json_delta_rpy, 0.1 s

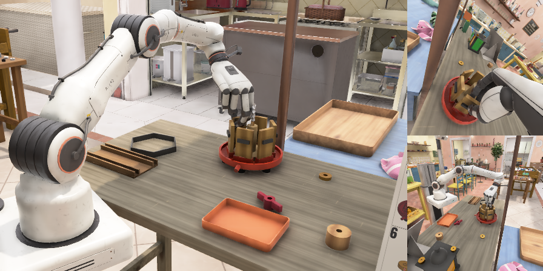R 717 176 127, 1 -3 -100, -5 -100 3, 8, tips 21 53 176, 34 82 178, 8 81 178, -15 61 79, -31 60 72. Base. Camera -152 -791 589, 56 74 -37, 80 -59 2

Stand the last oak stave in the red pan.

{"arm": {"grip": 0.07, "index": {"index_x": 0.0, "index_y": 1.7, "index_z": -0.1}, "middle": {"middle_x": 0.1, "middle_y": 1.5, "middle_z": 0.0}}}
